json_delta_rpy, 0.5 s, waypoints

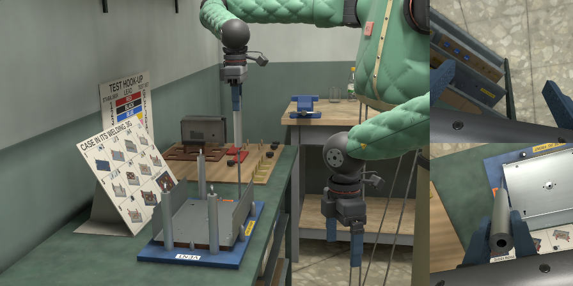R 562 -53 331, -1 0 -100, 41 91 0, 24. L 453 456 102, 0 0 -100, 0 100 0, 110. Base. Camera 871 1358 583, -16 -96 -24, -98 18 -4

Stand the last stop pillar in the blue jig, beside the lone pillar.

{"right": {"position": {"x": 0.0, "y": 0.0, "z": -10.0}, "grip": 0.00}, "left": {"position": {"x": -0.2, "y": 0.0, "z": -0.7}, "rotation": {"roll": 0.1, "pitch": 0.0, "yaw": 0.0}}}
